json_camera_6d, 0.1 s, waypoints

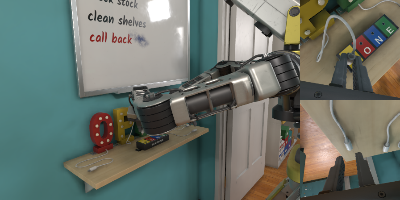R 228 125 1134, 48 69 55, -68 -10 72, 21. L -33 127 927, 1 70 71, 99 8 -9, 11. Camera 381, -4 -98 -17
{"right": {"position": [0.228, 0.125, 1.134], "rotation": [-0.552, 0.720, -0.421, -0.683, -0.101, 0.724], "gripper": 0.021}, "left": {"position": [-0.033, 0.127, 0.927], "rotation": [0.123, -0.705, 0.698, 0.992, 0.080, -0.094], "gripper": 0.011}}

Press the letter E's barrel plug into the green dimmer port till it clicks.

{"right": {"position": [0.228, 0.125, 1.134], "rotation": [-0.544, 0.718, -0.434, -0.694, -0.095, 0.714], "gripper": 0.021}, "left": {"position": [-0.033, 0.141, 0.943], "rotation": [-0.023, -0.849, 0.528, 1.000, -0.023, 0.007], "gripper": 0.000}}
